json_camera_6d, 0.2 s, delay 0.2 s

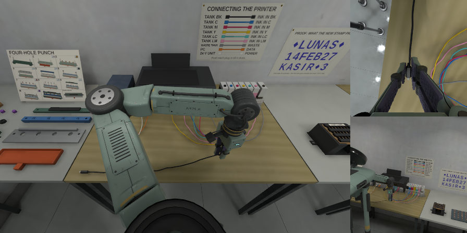R 181 143 551, 0 71 71, -24 -68 69, 11. Base. Head 0 45. Camera 570, 0 -71 -71
{"arm": {"position": [0.181, 0.143, 0.551], "rotation": [-0.970, 0.174, -0.170, -0.243, -0.685, 0.687], "gripper": 0.011}, "base": [0.000, 0.000, 0.000], "head": [0.000, 0.787]}

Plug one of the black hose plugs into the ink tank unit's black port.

{"arm": {"position": [0.215, 0.065, 0.623], "rotation": [-0.674, 0.522, -0.522, -0.739, -0.476, 0.477], "gripper": 0.000}, "base": [0.000, 0.000, 0.000], "head": [0.000, 0.786]}
